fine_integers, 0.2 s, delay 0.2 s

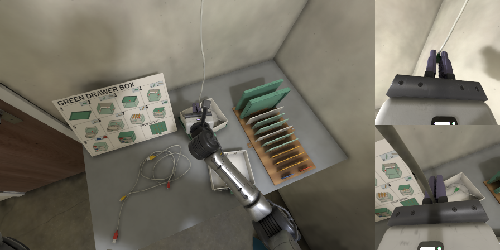R 537 83 229, 87 38 -32, 40 -92 0, 2. L 545 76 912, 66 -40 -63, 29 92 -27, 10. Base. Head 17 66. Camera 217 18 802, 39 12 -91, 29 -96 0
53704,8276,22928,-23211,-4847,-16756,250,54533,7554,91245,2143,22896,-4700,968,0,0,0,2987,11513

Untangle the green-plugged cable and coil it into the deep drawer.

54018,7343,20068,-23210,-4847,-16756,0,54683,6658,88430,1617,23555,-4666,0,6,-9,4,2984,11511
